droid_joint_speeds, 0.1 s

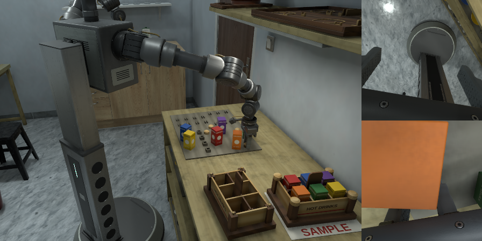R joints 67 57 -108 62 -51 5 145, 470 -581 23, 0 0 -100, 71 70 0, 30. L joints 136 29 -111 144 -59 25 -155, 338 190 414, 0 0 -100, 0 -100 0, 110. Torso joints 864. Base. Camera -637 -1092 770, 67 58 -46, 65 -76 -2

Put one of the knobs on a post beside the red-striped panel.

[0.07, 0.07, 0.02, 0.12, -0.07, -0.05, 0.02, 1.00, 0.00, 0.00, 0.00, 0.00, 0.00, 0.00, -0.01, 0.00, 0.001, 0.000, 0.000, 0.00]
